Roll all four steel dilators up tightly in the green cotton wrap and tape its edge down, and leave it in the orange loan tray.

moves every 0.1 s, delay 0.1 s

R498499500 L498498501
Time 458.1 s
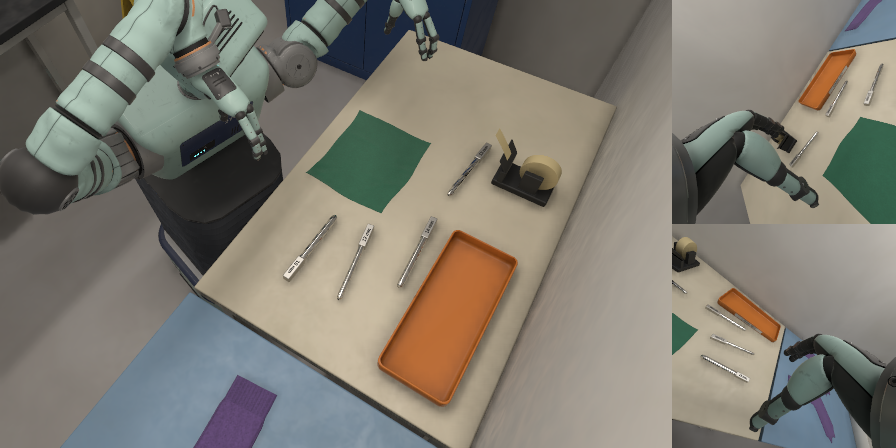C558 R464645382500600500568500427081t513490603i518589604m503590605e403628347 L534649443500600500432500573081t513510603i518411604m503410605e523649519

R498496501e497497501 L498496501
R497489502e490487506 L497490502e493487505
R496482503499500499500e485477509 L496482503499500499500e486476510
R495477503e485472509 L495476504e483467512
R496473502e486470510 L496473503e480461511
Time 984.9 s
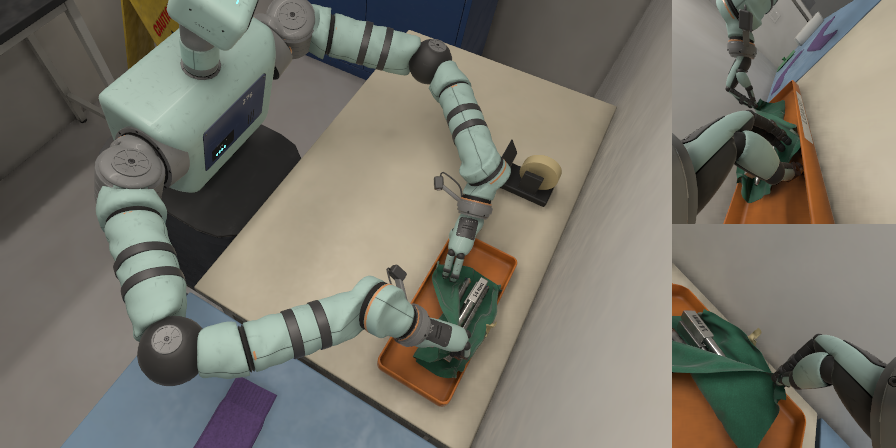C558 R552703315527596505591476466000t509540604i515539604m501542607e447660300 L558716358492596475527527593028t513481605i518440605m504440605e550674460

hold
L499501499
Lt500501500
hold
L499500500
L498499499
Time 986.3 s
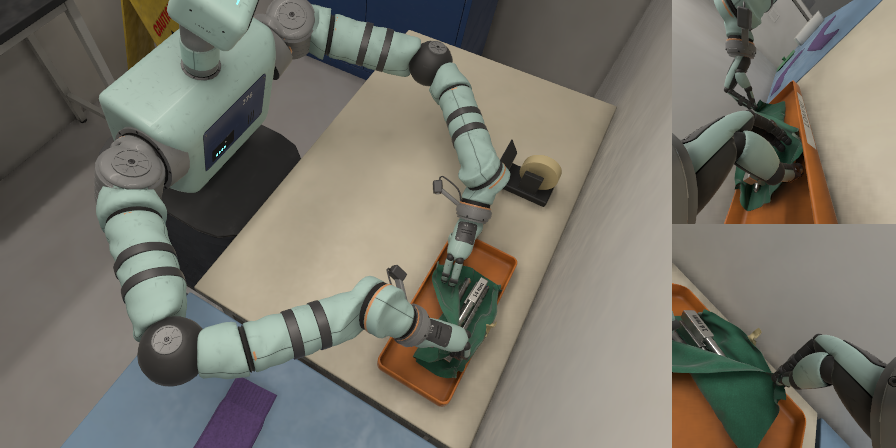C558 R552703315527596505591476466000t509540604i515539604m501542607e447660300 L557716356492596475527526593028t513481604i518441605m504441605e550673458

Lm500505500
Lt500496500i500505500m500505500
Lt500496500i500505500m500505500
Li500505500m500505500
Lt500497500i500505500m500505500
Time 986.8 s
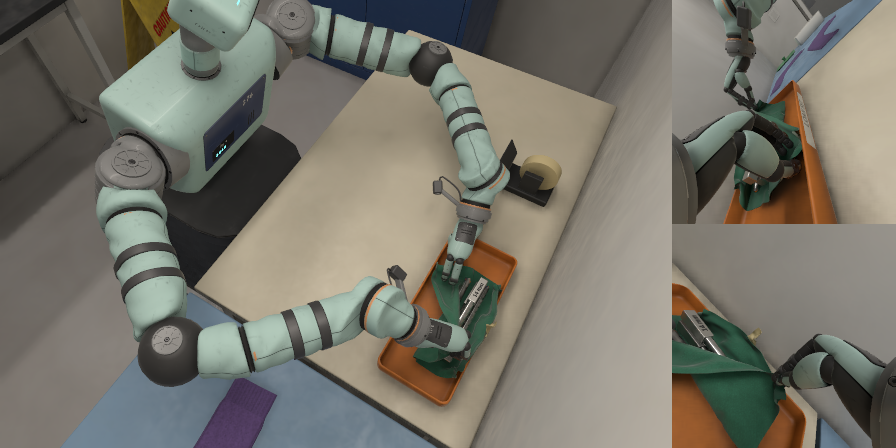C558 R552703315527596505591476466000t509540604i515539604m501542607e447660300 L557716356492596475527526593016t513476604i518447605m504448605e550673458

Lt500496500i500505500m500505500
Lt500496500i500505500m500505500
Lt500496500i500505500m500505500
Lt500496500i500505500m500505500
Lt500496500i500506500m500505500
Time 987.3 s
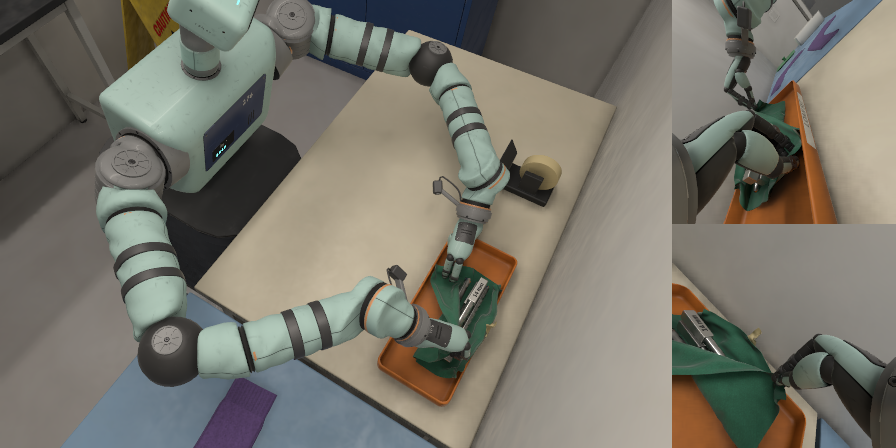C558 R552703315527596505591476466000t509540604i515539604m501542607e447660300 L557716356492596475527527593002t513470604i518455606m504456606e550673458

Lt500496500i500506499m500506500
Lt500496500i500506498
Lt500495500
Lt500494500
Lt500495499i499502499m500502499
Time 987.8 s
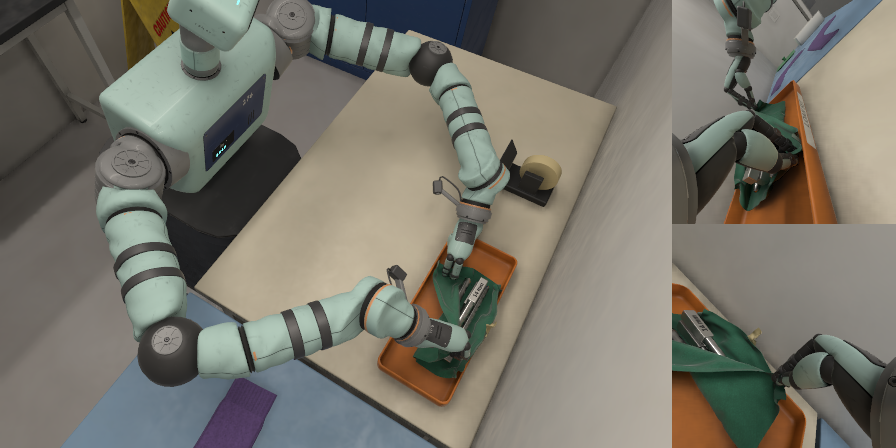C558 R552703315527596505591476466000t509540604i515539604m501542607e447660300 L557716356492596475527527593000t513468606i518458605m503460606e550673458

Lt501490497i499507498m500504498
Lt501485494i498511496m501506497
Lt502483493i498512495m501507496
L499497501
L500493502
L502489503
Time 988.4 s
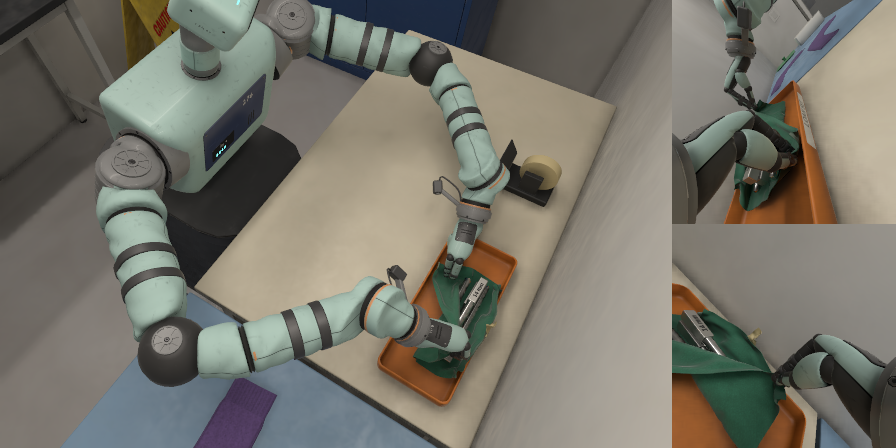C558 R552703315527596505591476466000t509540604i515539604m501542607e447660300 L557716356492596475527527593000t511468605i515459605m504461606e550673459

L503488504
L503488505
L503488504
L505489504
L506489505
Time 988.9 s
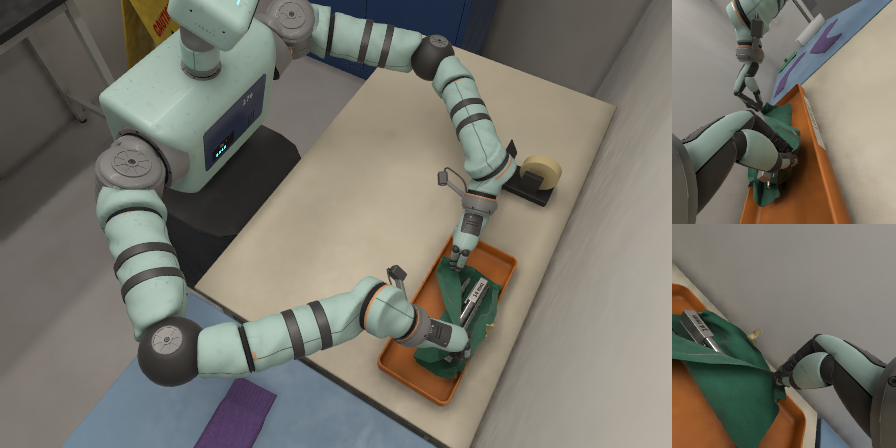C558 R552703315527596505591476466000t509540604i515539604m501542607e447660300 L559710358492596475527527593000t512468605i514458605m504462605e550671460

L504489505
L502493503
hold
hold
hold
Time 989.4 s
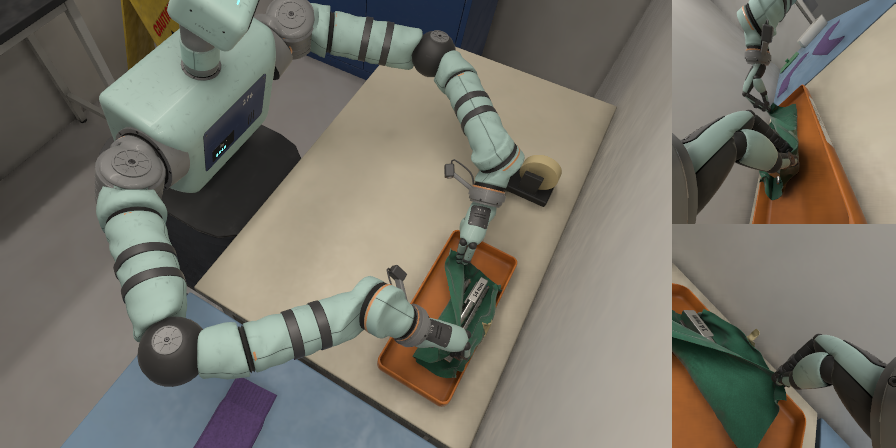C558 R552703315527596505591476466000t509540604i515539604m501542607e447660300 L562707359492596475527527593000t512468605i514458605m504462605e551669461

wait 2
R499499500499500499500 L502496499500498499500
R500499500 L505493498500496499500
R500500500500500499500 L505493498500495500500
R500500501500499499500 L505494498500495500500
R500500501 L505495498500495500500
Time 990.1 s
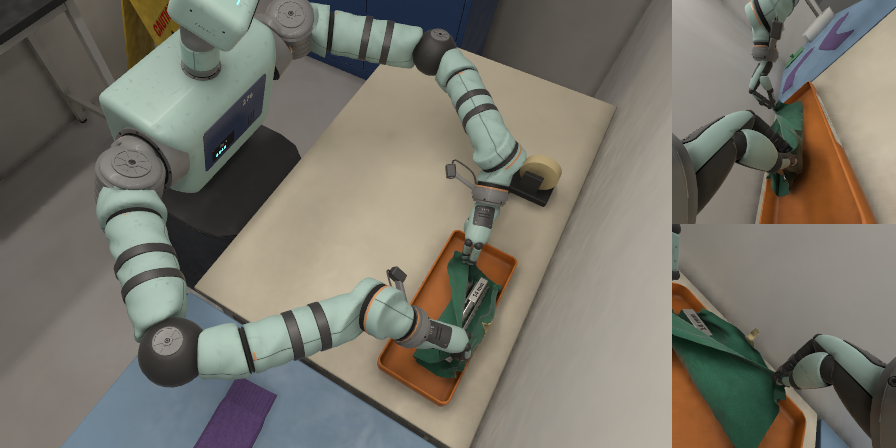C558 R553704315528596505591475466000t509540604i515539604m501542607e447661300 L564705358494596474522526594000t512468605i514458605m504462605e551668460

R500500500499500499500 L505495499500495500500
R500500500 L504496499500495499500
R500499501499500498500 L504497499500494499500
R500499501 L504497499500494500500
R500500500 L504496499500495500500
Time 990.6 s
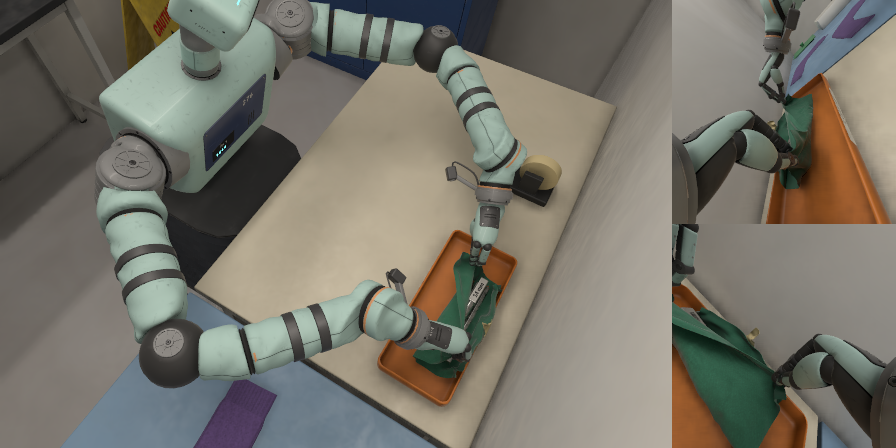C558 R553705314530595504590472467000t509540604i515539604m501542607e447662300 L567704357497597474512526596000t512468605i514458605m504462605e551665460

R500500500500500499500 L504497499500495500500
L504498499500495500500
R500499501499500499500 L503498499500495499500
R500500500499500499500 L503498498500495499500
R500500500 L503499498500495500500
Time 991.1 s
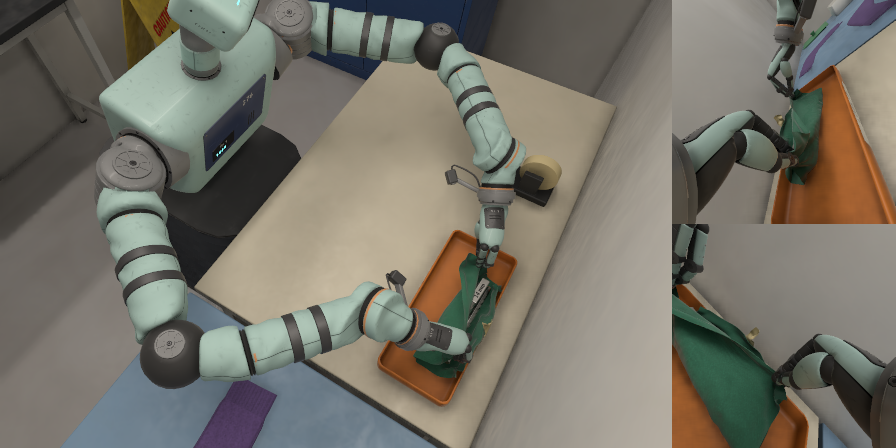C558 R554705314532595503590471467000t509540604i515539604m501542607e447663300 L570704355500597474502526597000t512468605i514458605m504462605e551663459

R500500500500500499500 L504499498500495500500e499496496
R500500500499500498500 L504500499500495500500
L504500499500494500500
R499499501 L503500498500494500500
L503501498500495499500
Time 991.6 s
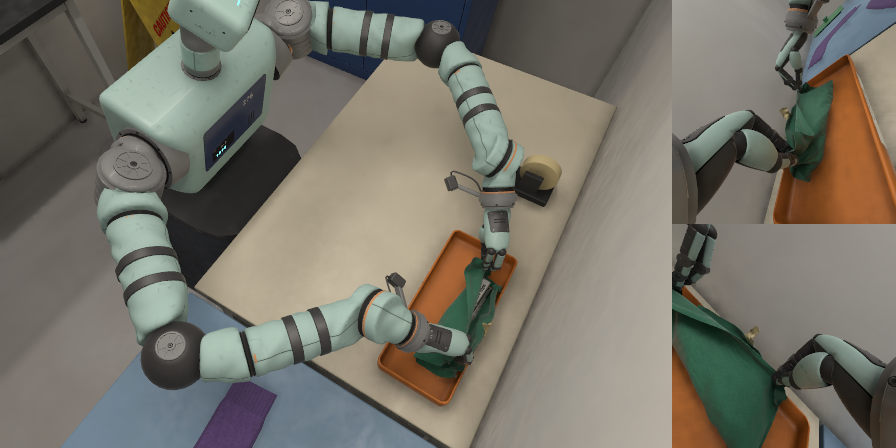C558 R554706314534594502589469468000t509540604i515539604m501542607e447664300 L573704354502597474493526596000t512468605i514458605m504462605e551661458

L504502498500495499500
L504501498500495500500
L503501498500495500500
L502501498499496500500
L501501500500497500500
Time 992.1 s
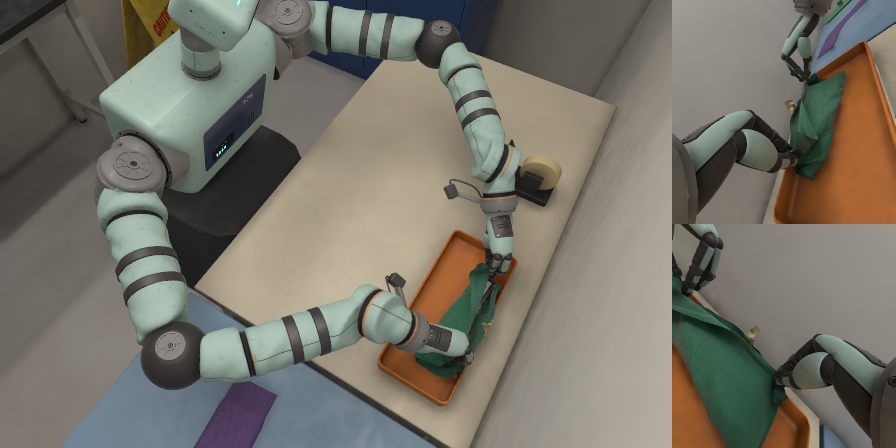C558 R554706314534594502589469468000t509540604i515539604m501542607e447664300 L575706352505597474484526595000t512468605i514458605m504462605e551660456

hold
hold
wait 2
R501500500500500499500 L499498500
R502502500 L499499500500499500500
R503502499499500499500 L499499501500498500500
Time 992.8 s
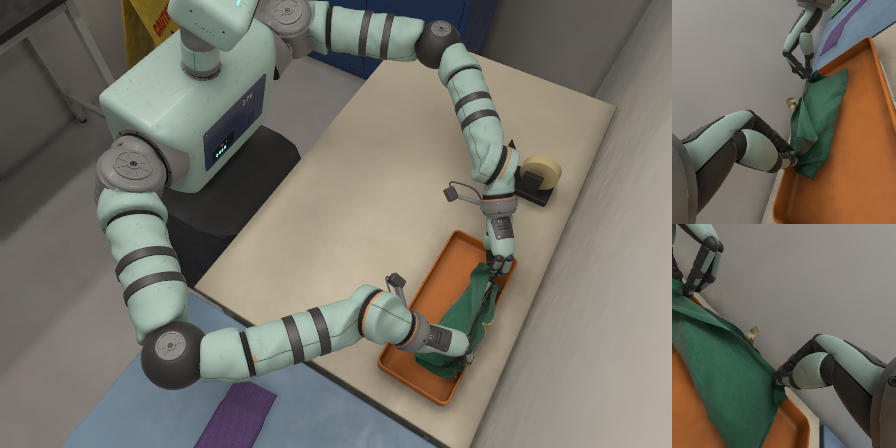C558 R555707313534594502589468468000t509540604i515539604m501542607e447665300 L576707352505597475482526595000t512468605i514458605m504462605e551659455

R503502499499501499500 L500499501499497500500
R502502499500501498500
R502502500500500498500 L499499501500498499500
R501500500
L500498500500498500500
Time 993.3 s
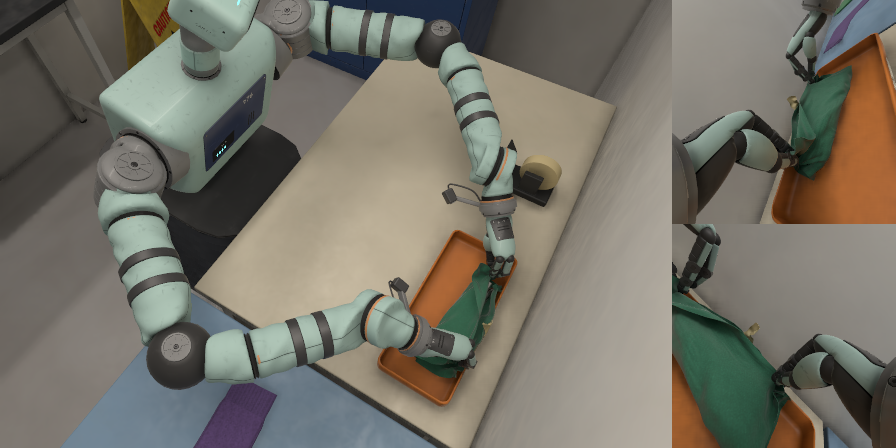C558 R557708313537593502588466467000t509540604i515539604m501542607e448667300 L576707352506596474479526594000t512468605i514458605m504462605e551659456

L500499501500497500500
L499500501
L499499501500498500500
L499499501500498500500
L500499501500498500500
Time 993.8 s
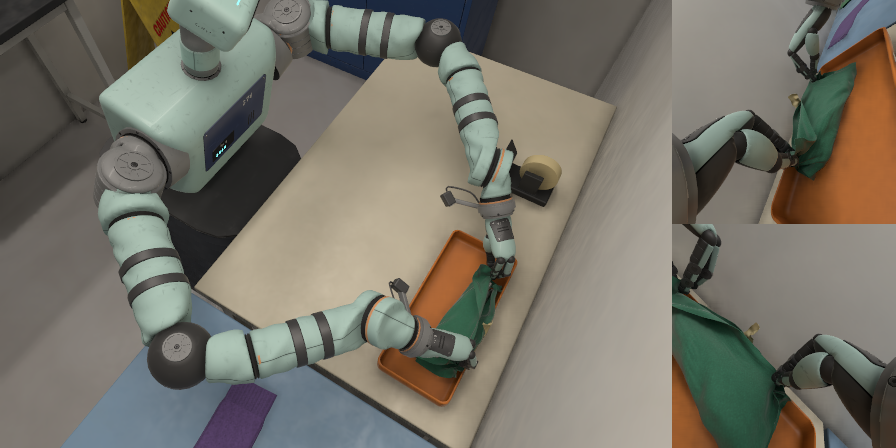C558 R557708312537593502588466467000t509540604i515539604m501542607e448667300 L577707352507597475475526593000t512468605i514458605m504462605e550658455

L500499500500498500500
L499499500500498500500
L499499501500498500500
L499499501500498500500
L500499501500498500500
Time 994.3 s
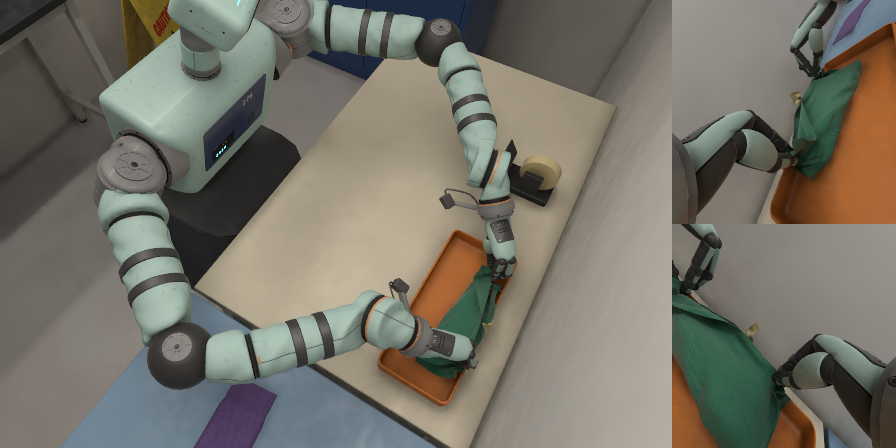C558 R557708312537593502588466467000t509540604i515539604m501542607e448667300 L577708351508597475471526592000t512468605i514458605m504462605e550657455

hold
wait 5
Lt502486495i502509496m500503498
Lt501495498i503502499m500494500
Lt501504499i502492500m499487500
Lt500507500i502487501m499486501
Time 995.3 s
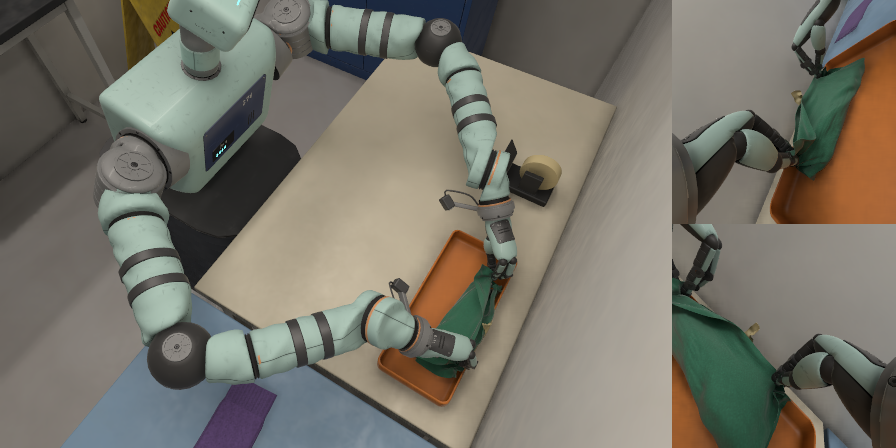C558 R557708312537593502588466467000t509540604i515539604m501542607e448667300 L577708351508597475470526592000t513468605i517457605m504459605e550657454

Lt499509500i501488500m499488500
Lt500506500i501493500m500494500
Lt500502500
hold
L499496502i500501500
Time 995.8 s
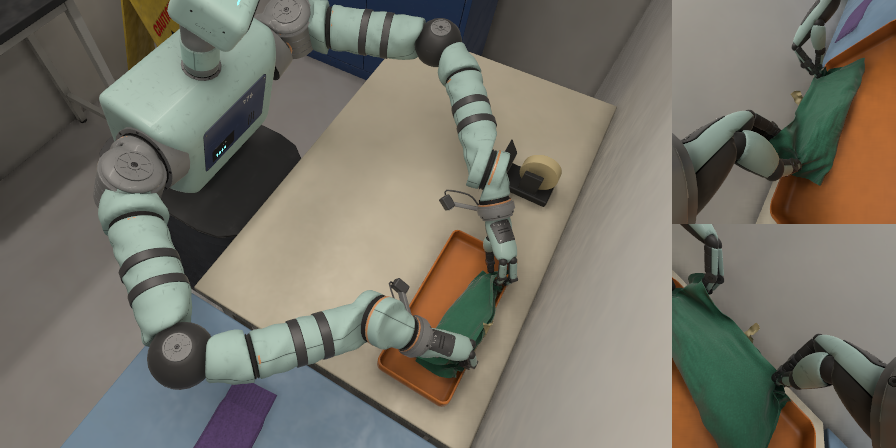C558 R557708312537593502588466467000t509540604i515539604m501542607e448667300 L577708351508597475470526592017t513475604i518446605m504446605e550657454

L501493504e500496500
L502490507500499500500
L502487509500498500500
L500484510499496499500
L496482512499493499500
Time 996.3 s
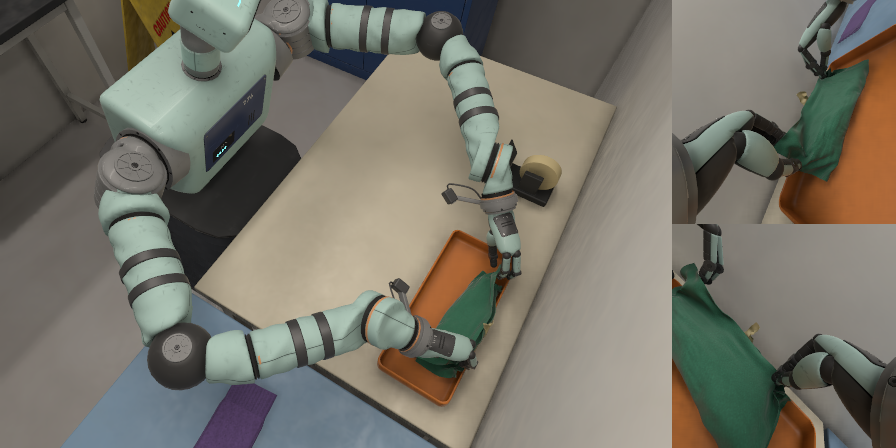C558 R557708312537593502588466467000t509540604i515539604m501542607e448667300 L579704354508597475468526591016t513475605i518447605m504446605e551654457

L489485513498491500500
L481492512497490500500
L475497510495489500500
L473499508493488500500
L472499507493488499500
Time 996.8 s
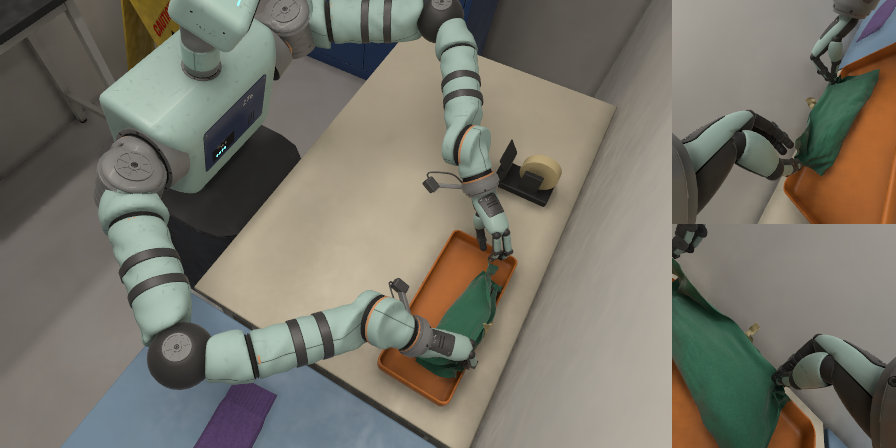C558 R557708312537593502588466467000t509540604i515539604m501542607e448667300 L572699360514595472454531583016t513475605i518447605m504446605e551651465

L472499508493489499500
L474499507493490500500
L478499506494491500500e500509497
L485499504497494500500
L493499502499498500500
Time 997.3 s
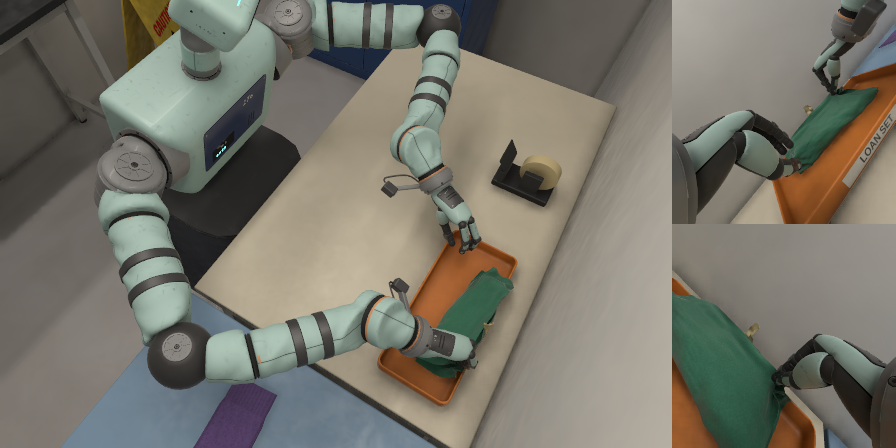C558 R557708312537593502588466467000t509540604i515539604m501542607e448667300 L557699363523590463438542566016t513475605i518447605m504446605e552658466

R499499501
hold
hold
hold
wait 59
L501498497503498502500t500502500i500498500m500498500
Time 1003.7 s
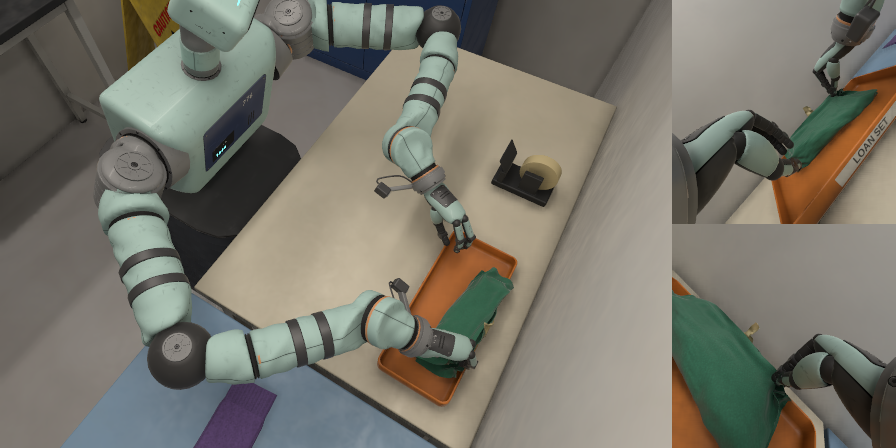C558 R557709312537593502588466467000t509540604i515539604m501542607e448667300 L557699363523590463438542566016t513475605i518447605m504446605e552658466

L503498494505496505500t500507500i500492500m500493500
L503498493506495506500t500513500i500487500m500487500
L503498494507495506500t500517500i500483500m500484500
L503497493508495506500t500519500i500482500m500482500
L503498493507495505500t500516500i500484500m500485500
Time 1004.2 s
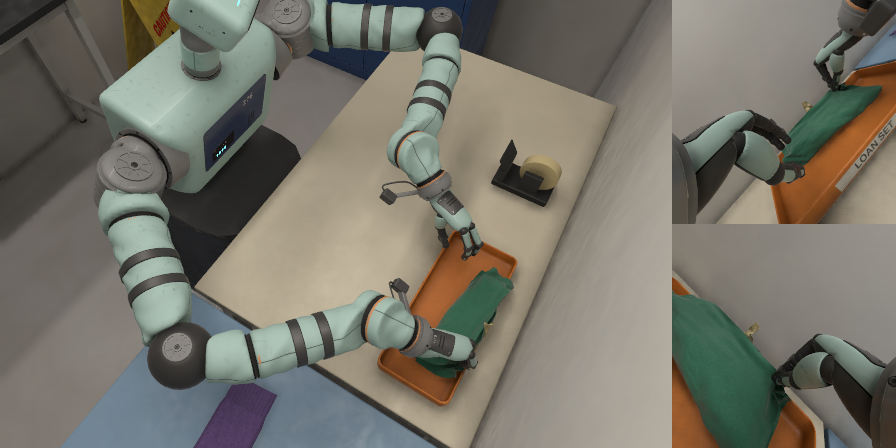C558 R557709312537593502588466467000t509540604i515539604m501542607e448667300 L558699360517595473430531565038t513486605i518435605m504435605e551655460

L503498494507495505500m500490500
L503498493507495506500
L504500493506495505500
L504501493505496505500
L505505493505496504500
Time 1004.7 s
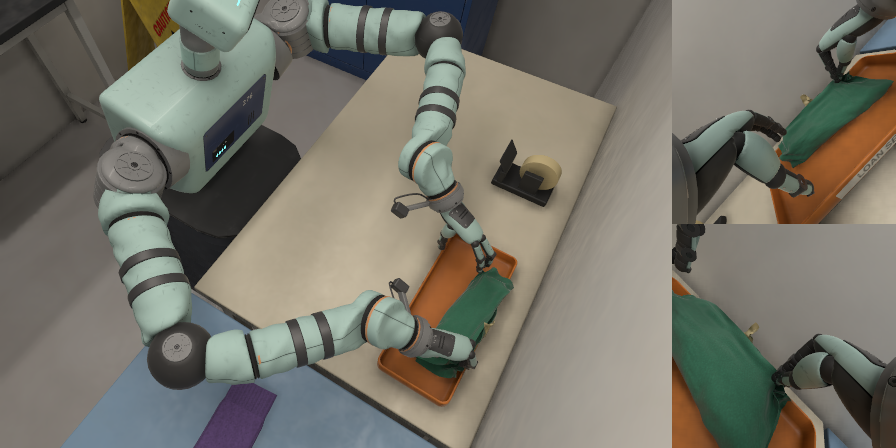C558 R557709312537593502588466467000t509540604i515539604m501542607e448667300 L560700356508599487422514560069t513502605i518419605m504420606e549651450

L506508493504497503500
L506511493
L506513494
L505511497
L503509499
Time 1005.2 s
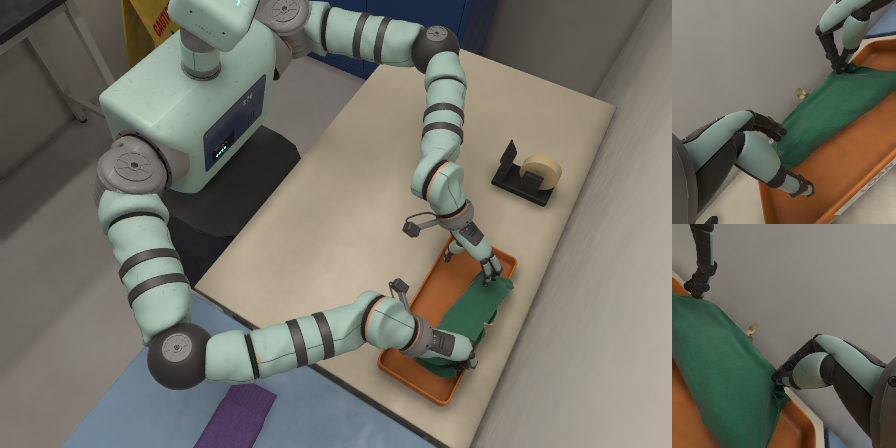C558 R557709312537593502588466467000t509540604i515539604m501542607e448667300 L564705352503600493419507558070t513502605i518419605m504420605e547654444

L501508499
L501507500
L501507500
L500507500
L500509501
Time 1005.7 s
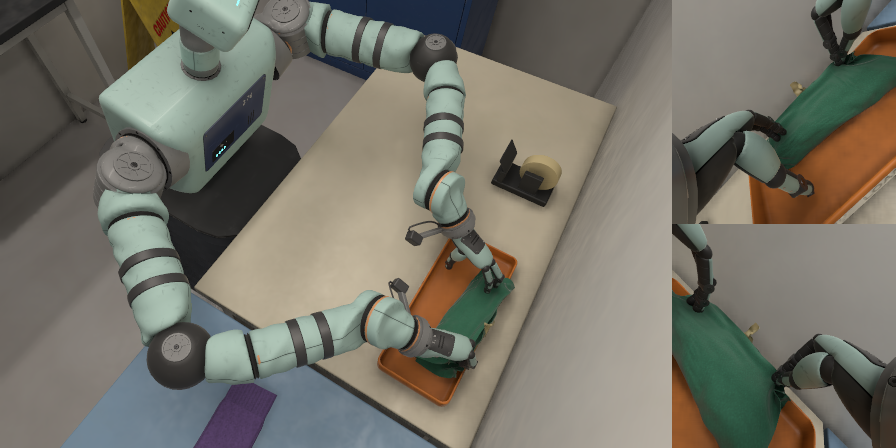C558 R556708313537593502588466467000t509540604i515539604m501542607e448667300 L565710351504600493419508558070t513502605i518419605m504419605e547657443

L501510501
Li500503501
Lm500505501
Li499506501m500506501
Li499507501m499507502
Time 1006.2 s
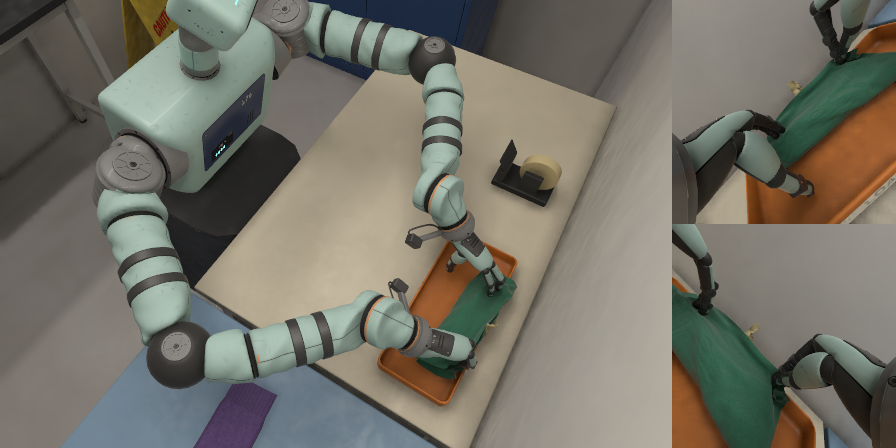C558 R556709312537593502588466467000t509540604i515539604m501542607e448667300 L566711351506599492419509558074t513502605i518415605m504415604e547659442

Li499508501m499508502
Li499508501
Li500508501m500508502
Li500508501
hold
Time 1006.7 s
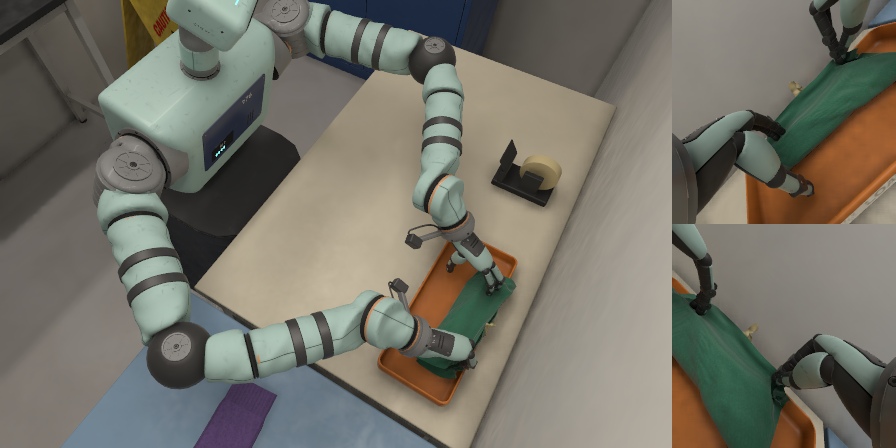C558 R556709312537593502588466467000t509540604i515539604m501542607e448667300 L566711351506599492419510558071t513502605i517418605m503419605e547659442

Li500506501m500505501
hold
Li500502501m501500500
Li500501501m500499500
Li501500501m500498500
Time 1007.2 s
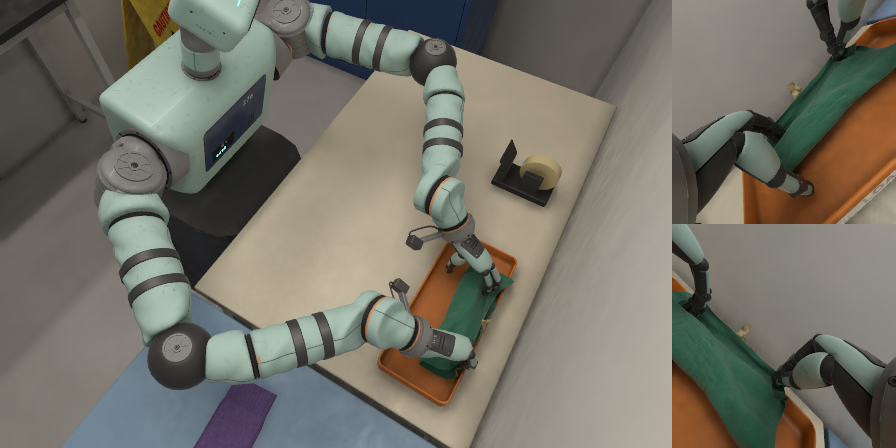C558 R557708312537593502588466467000t509540604i515539604m501542607e448667300 L566713351504600493419508558066t513502605i517423606m504424606e547659442

Lm500497499
Li501500500m500496499
hold
Li500500499
hold
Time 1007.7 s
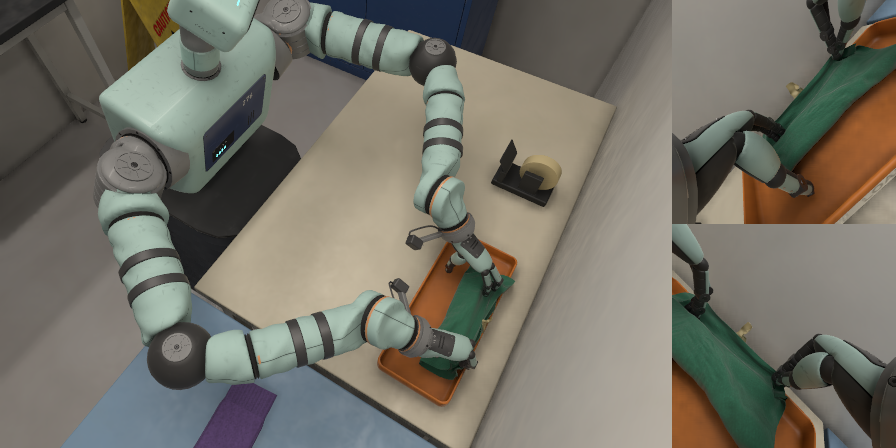C558 R557708312537593502588466467000t509540604i515539604m501542607e448667300 L566713351504600493419507558069t513502605i518421606m504420605e547659442

Li499500500
Li499499500
hold
Li500499500
hold
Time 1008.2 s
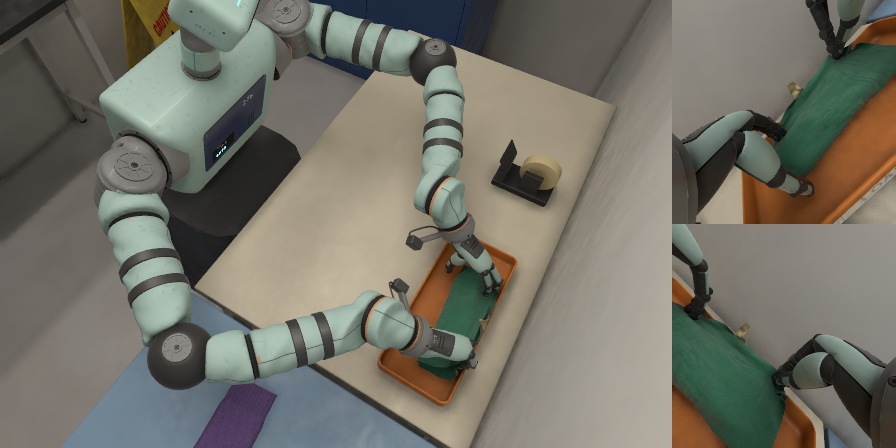C558 R557709312537593502588466467000t509540604i515539604m501542607e448667300 L566713351504600493419507558069t513502605i517420605m504419605e547659442

hold
hold
L500495500499500499500
L500491499499500498500
L500492500
L500494501
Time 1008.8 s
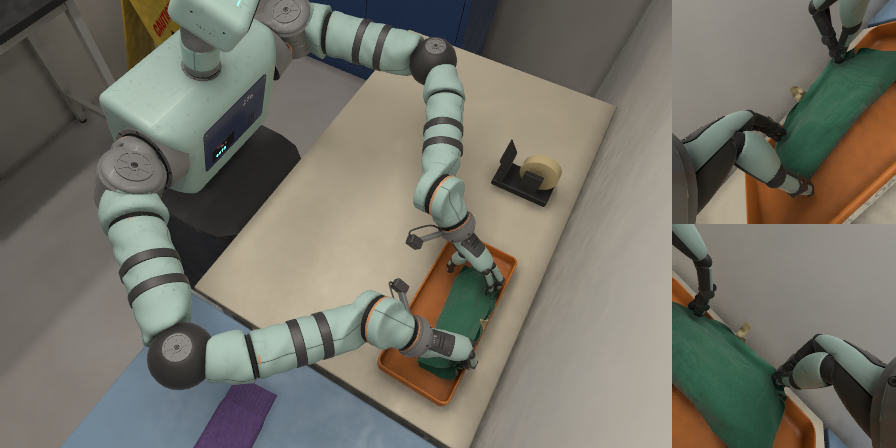C558 R557708312537593502588466467000t509540604i515539604m501542607e448667300 L566711350505600492419509558070t513502605i518419605m504419605e547658442

hold
hold
hold
L498489503t500496500i500505500m500506500e500493500
L497479505500500501500t500490500i500511500m500511500e500486503
L496475508t500490500i500511500m500512500
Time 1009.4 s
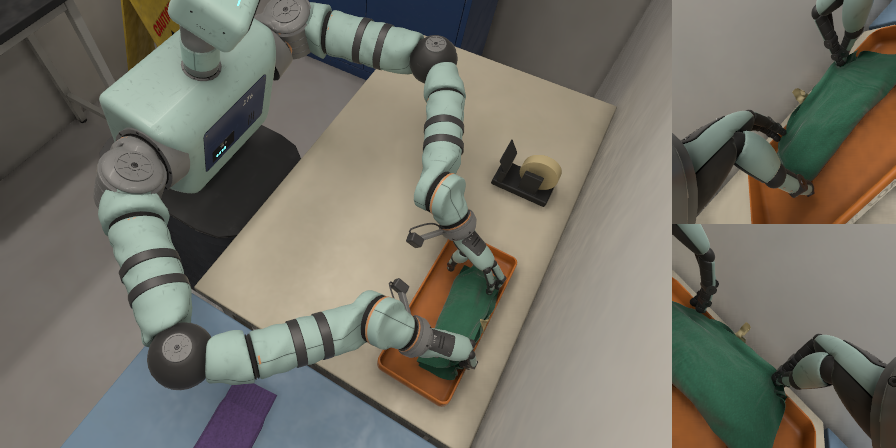C558 R557709312537593502588466467000t509540604i515539604m501542607e448667300 L566709351505600492419509558068t513501605i518420606m504420605e547657443

L495475511t500491500i500511500m500512500
R497496502500500502500 L494481521501500501500t500491500i500511500m500511500
R496493503501500503500 L491486531t500491500i500505500m500505500
R495491505501500503500 L489490538t500492500i500505500m500504500
R494491506501500504500 L489492540t500499499i500503499
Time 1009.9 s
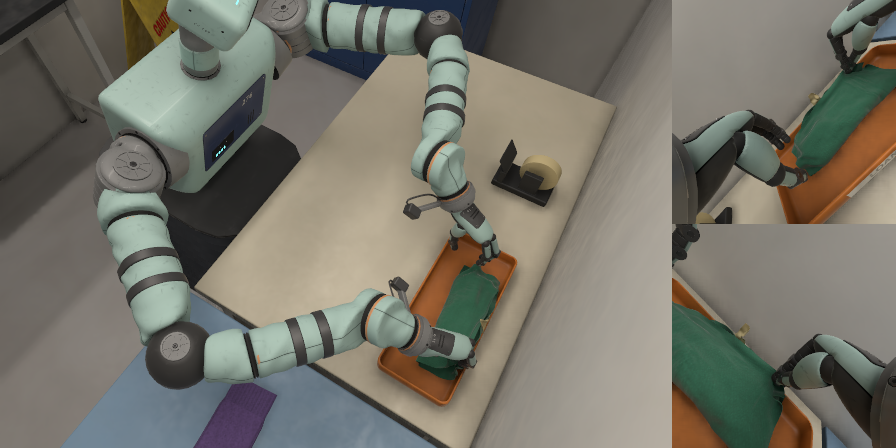C558 R556707313534594503589469467000t509540604i515539604m501542607e448665300 L562698362504600492419508558036t513486605i518437606m504437605e550648456

R493490505501500505500 L490493535t500499500i500502500m500502500
R492491505501500505500 L492495528t500498500i500502500m500501500
R491491506502500505500 L495497516t500492499i500505500m500502500
R489490507502500505500 Lt500498500i500501500m500501500
R487491507502500505500 Li500499500m499500500
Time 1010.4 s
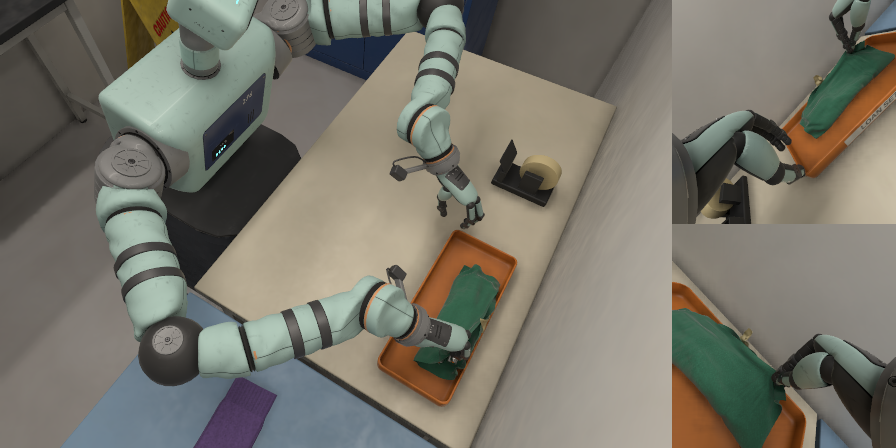C558 R551703316526597505591477466000t509540604i515539604m501542607e447659299 L558695376504600492419507558027t513480604i517442605m504440605e551645466

R486492508502500504500 Lm500499500
R486494509
R485496510e493494497
R484499510501499500500
R485500510502498500500
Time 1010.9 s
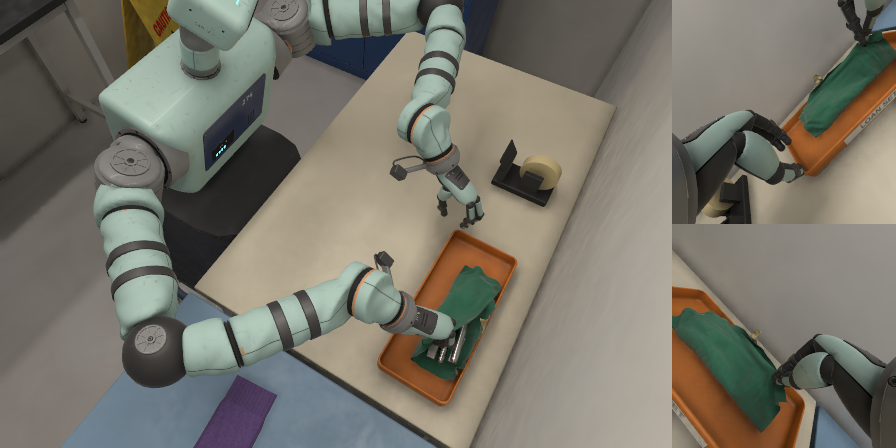C558 R543700320522597507592482466000t509540604i515539604m501542607e442656297 L558696375504600493419507558030t513482605i518440605m504439605e551646466

R485501509502497500500
R486501508502497500500
R492500506
hold
R499499501
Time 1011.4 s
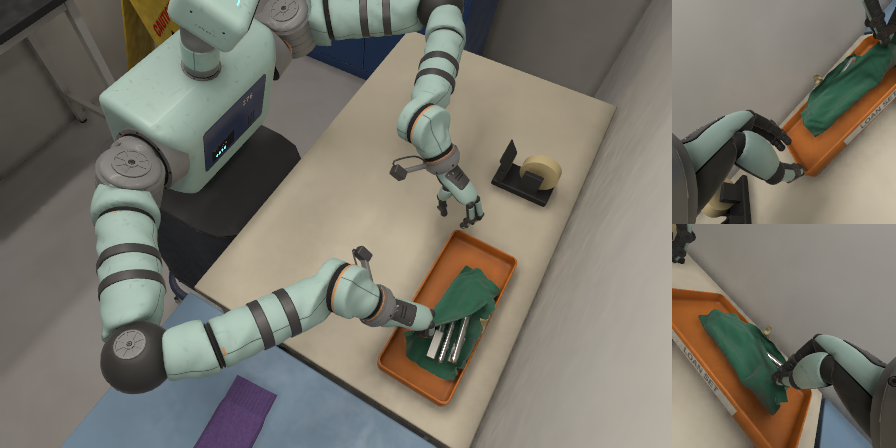C558 R537701324522597511593483469000t509540604i515539604m501542607e438656296 L558695375504600493419507558030t513482605i518439605m504439605e551646466

R499499501
hold
hold
hold
hold
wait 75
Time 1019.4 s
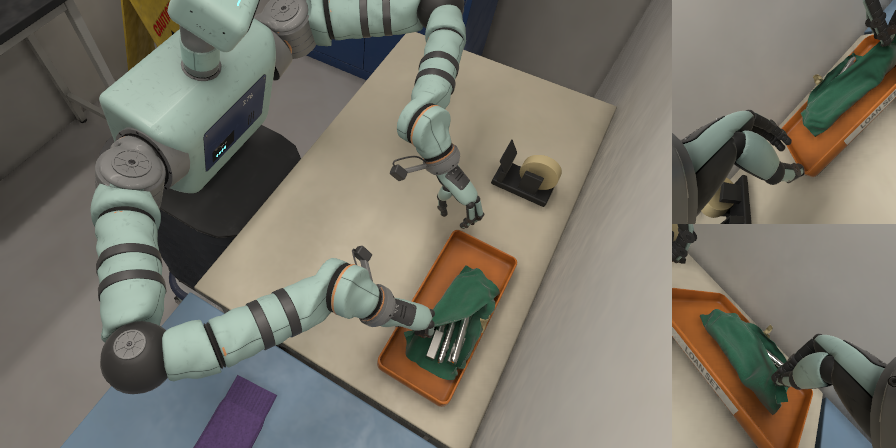C558 R537701324521597511594483469000t509540604i515539604m501542607e438656296 L558695375504600493419507558030t513482605i518439605m504439605e551646466

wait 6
L502499498499505499500t500498500i500501500m500501500
L505499496498510499500t500497500
L506500495498512499500t500493498i500504499m500502499
L507500494498514499500t500499500i500501500m500501500
L507500494497515498500t500495499i500503500m500502500
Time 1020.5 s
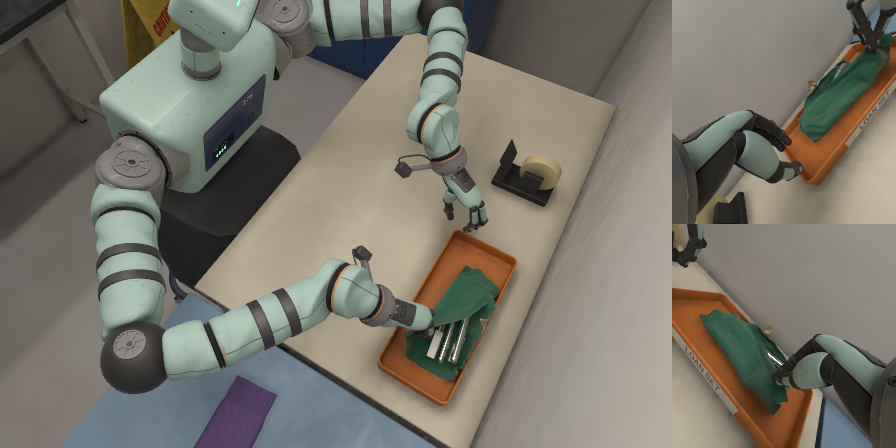C558 R537701324521597511594483469000t509540604i515539604m501542607e438656296 L561696373504599490431510571023t513477604i517442605m504441605e551649469

L507500494497514498500t501492498i500505499m500503499
L507499494497514499500t500501500i501500500m499500500
L507500494497515499500t500497500i500503500m500501500e500505501
L507501494498515499500t499505502i500498501e500505499
L507500494498514499500t500499500i500501500
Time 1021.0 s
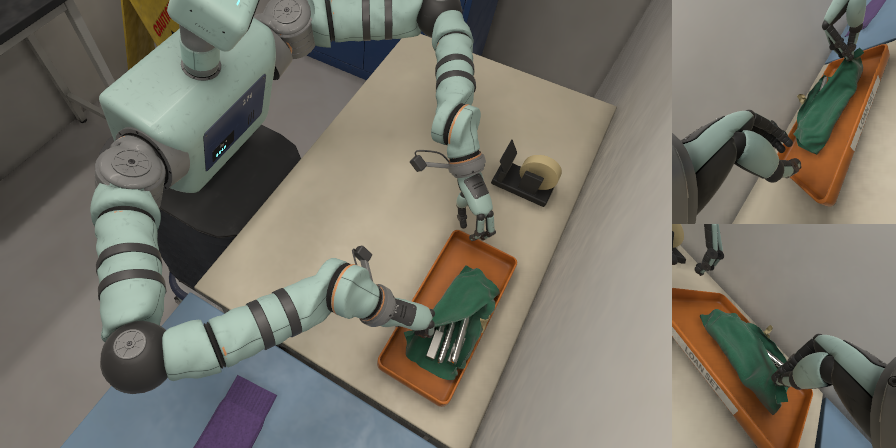C558 R537701324521597511594483469000t509540604i515539604m501542607e438655296 L566697369503599485453515587019t513475604i518445605m503442605e551652470

L507500493497514498500t500503500i500499500
L507500493497515498500t500502500
L506501494498515499500
L506500494498515498500
L507500494498514498500
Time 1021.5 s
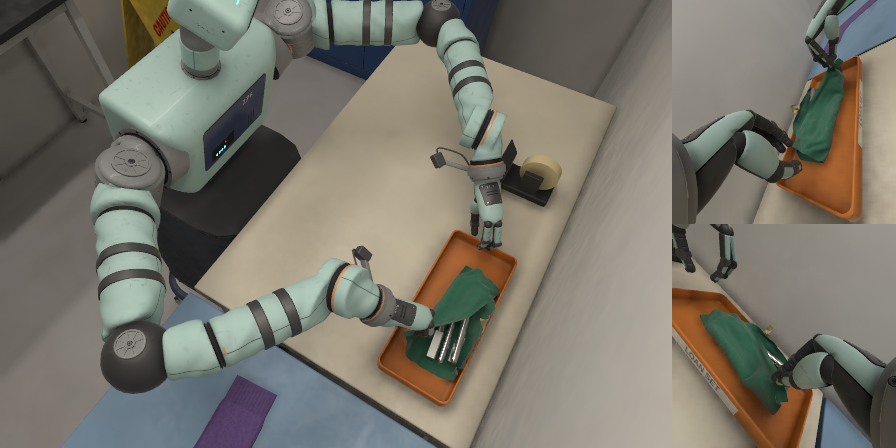C558 R537701324521597511594483469000t509540604i515539604m501542607e438656296 L570698365500598481477519595021t513477604i518444605m504443605e552657469

L507500494497514498500
L507500494497515498500
L507500493498515498500
L506501492498514498500
L506502492498513499500
